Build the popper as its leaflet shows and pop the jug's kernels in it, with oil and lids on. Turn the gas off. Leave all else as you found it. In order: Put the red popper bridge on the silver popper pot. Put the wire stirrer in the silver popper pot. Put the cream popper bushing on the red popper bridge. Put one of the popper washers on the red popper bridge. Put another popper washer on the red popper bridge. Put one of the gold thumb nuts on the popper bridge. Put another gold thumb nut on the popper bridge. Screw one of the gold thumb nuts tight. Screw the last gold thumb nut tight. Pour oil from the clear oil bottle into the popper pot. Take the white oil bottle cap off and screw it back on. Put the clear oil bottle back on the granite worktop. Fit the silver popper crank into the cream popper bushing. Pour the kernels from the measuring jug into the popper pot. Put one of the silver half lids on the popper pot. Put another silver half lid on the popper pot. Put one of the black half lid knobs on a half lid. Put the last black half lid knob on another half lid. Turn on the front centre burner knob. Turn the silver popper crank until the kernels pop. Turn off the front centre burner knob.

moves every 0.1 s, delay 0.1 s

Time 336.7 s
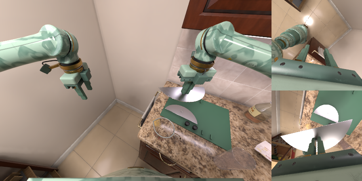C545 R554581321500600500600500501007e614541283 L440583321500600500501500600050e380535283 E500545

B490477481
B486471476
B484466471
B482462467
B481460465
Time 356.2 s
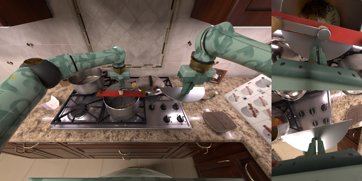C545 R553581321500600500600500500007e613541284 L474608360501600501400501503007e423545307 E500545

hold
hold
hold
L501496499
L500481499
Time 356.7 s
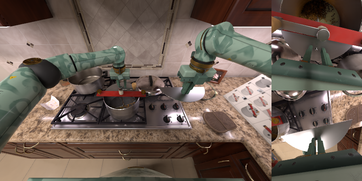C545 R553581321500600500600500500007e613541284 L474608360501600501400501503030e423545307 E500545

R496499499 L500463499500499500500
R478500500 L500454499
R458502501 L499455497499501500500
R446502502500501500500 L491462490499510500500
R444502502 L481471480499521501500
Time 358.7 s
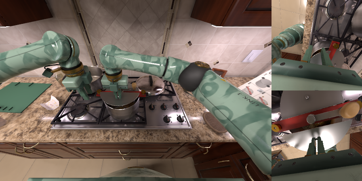C545 R474598329500600500600500497007e542548306 L440586320500600501500499600030e379543283 E500545

R500507501
hold
hold
R501499500 L500499499
hold
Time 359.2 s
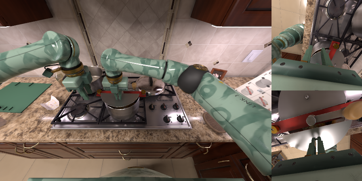C545 R474600329500600500600500497007e542550306 L440586320500600500500500600030e379543283 E500545

hold
hold
hold
L501500500
hold
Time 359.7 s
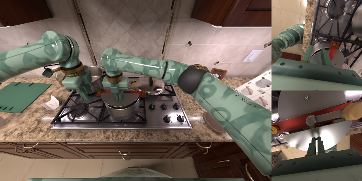C545 R474600329500600500600500497007e542550306 L440586321500600501500499600030e379543283 E500545

hold
hold
R502508502503500500500
R502516505505499500500
R502514504
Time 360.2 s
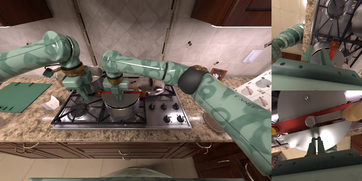C545 R475604331500600504600500498007e543552306 L440586321500600501500499600030e379543284 E500545

R501508501
R500505499
R500505499
R500503498
R501502497
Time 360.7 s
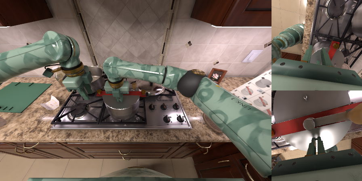C545 R475607331500600505600500498007e543554306 L440586321500600501500499600030e379543284 E500545

R501502496
R500502496
R500503497498500500500
R500502498497501500500
R500504498496501500500
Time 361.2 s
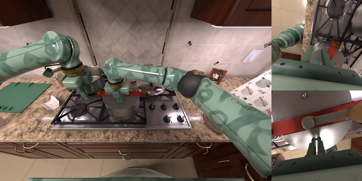C545 R475608330500600503600500498007e543555306 L440586321500600500500500600030e379543283 E500545

R500504498497500500500
hold
R500502498
hold
hold
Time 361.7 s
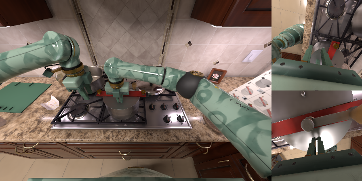C545 R475608330500600500600500497007e543555306 L440586321500600501500499600030e379543284 E500545

R500501498
R500500499499500500523
hold
hold
hold
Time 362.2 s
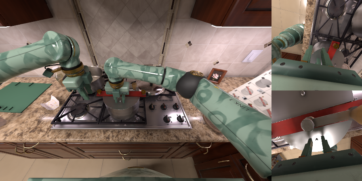C545 R475608330500600500600500497030e543555306 L440586321500600501500499600030e379543284 E500545

R501496499
R501479499
R500460500
R500451500500499500500
R503452499500501500500
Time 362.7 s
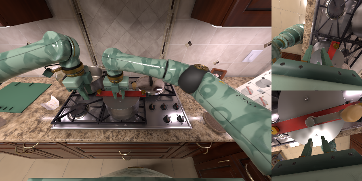C545 R475595330500600500600500498030e543546306 L440586321500600501500499600030e379543284 E500545

R520462497500511500500
R539475495500522500500
R554488493499530500500
R562498492499535500500
R564503492499536499500
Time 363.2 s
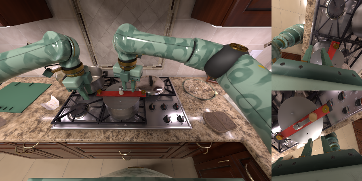C545 R495583327499600501591501459030e564534307 L440586321500600500500500600030e379543283 E500545

R565503492499537499500
R565503491499537499500
R564504491499537500500
R564504491499537500500
R565503492499538499500
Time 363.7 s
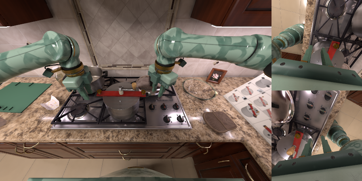C545 R529584323499600501545501411030e596529295 L440586321500600500500500600030e379543284 E500545

R565503492499538499500
R559503492499534500500
R537502494499521500500
R514501498499508499500
R502501500
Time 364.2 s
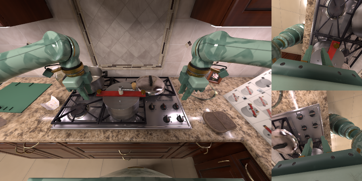C545 R552585320499600500500500400030e613529281 L440586321500600501500499600030e378543284 E500545

hold
hold
hold
R501500499
hold
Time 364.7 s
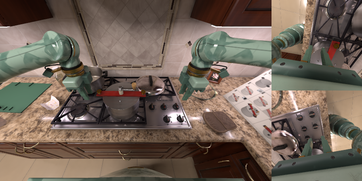C545 R553586320500600500500500400030e613529281 L440586321500600501500499600030e379543284 E500545

hold
hold
hold
hold
hold
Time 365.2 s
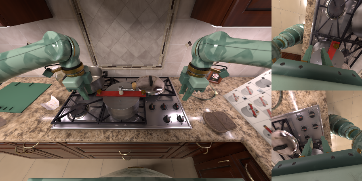C545 R553586320500600500500500400030e613529281 L440586321500600501500499600030e379543284 E500545

B500502500
B500505500
B500508500
B500510500
B500514500
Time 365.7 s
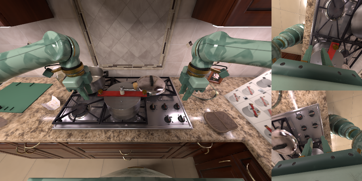C545 R553586320500600500500500400030e613529281 L440586321500600501500499600030e379543284 E500545

B500517500
B501520500
B501522500
R500500500 L499500500 B500525500
B500529500
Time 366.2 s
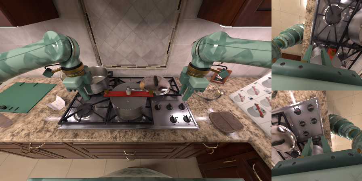C545 R553586320500600500500500400030e613529281 L440586321500600500500500600030e379543283 E500545

B500531500
B501534500
B501536500
B501539500
B500542500
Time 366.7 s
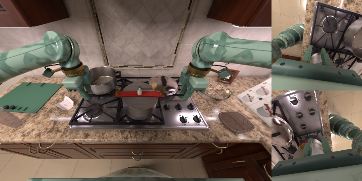C545 R553586320500600500500500400030e613529281 L440586321500600500500500600030e378543283 E500545

B500543500
B501545500
B501548500
B501550500
B501551500
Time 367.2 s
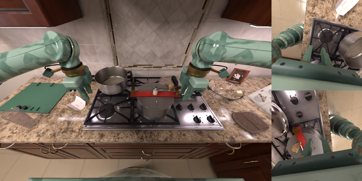C545 R553586320500600500500500400030e613529281 L440586321500600500500500600030e379543283 E500545

B501553500
B500554500
B500557500
B501558500
B501559500
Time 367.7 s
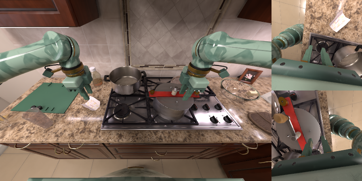C545 R553586320500600500500500400030e613529281 L440586321500600501500499600030e379543284 E500545

B501559500
B501560500
B501561500
B501563500
B501563500
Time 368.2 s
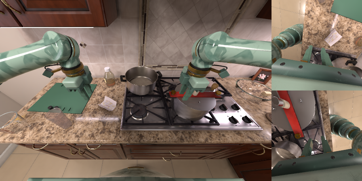C545 R553586320500600500500500400030e613529281 L440586321500600501500499600030e379543284 E500545

B501563500
B501562500
B501563500
B501563500
B501563500
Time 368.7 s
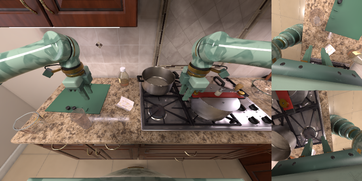C545 R553586320500600500500500400030e613529281 L440586321500600501500499600030e378543284 E500545

B501561500
B501561500
B501560500
B501560500
B500559500
